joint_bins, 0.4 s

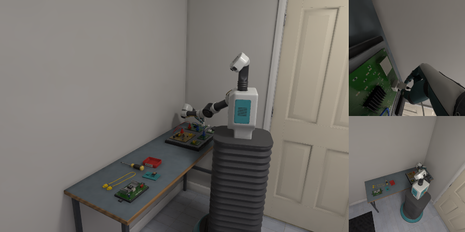R joints 45 34 26 -25 -102 62, 307 -646 85, -66 15 -74, -29 -96 6, 6, tips 15 33 124, 15 62 125, 6 46 62, -10 43 55, -22 42 51. Torso joints 375. Base. Camera 67 1635 888, 21 -93 -31, -97 -22 1

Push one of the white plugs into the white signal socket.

78 143 215 174 107 155 0 129 130 126 129 126 126 128 128 128 128 128 128 128 128 128 128 128 128 128
